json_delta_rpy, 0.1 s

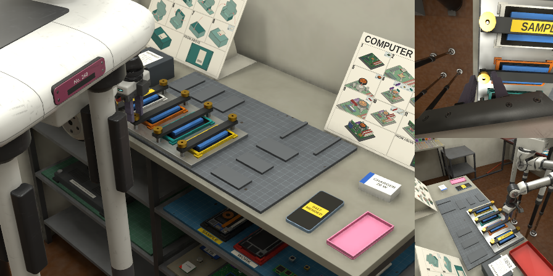R 594 138 920, 0 0 -100, 100 0 0, 33. Base. Camera -774 -891 1929, 73 42 -54, 49 -87 -2

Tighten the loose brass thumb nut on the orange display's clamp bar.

{"arm": {"rotation": {"roll": 0.0, "pitch": 0.0, "yaw": 11.1}}}
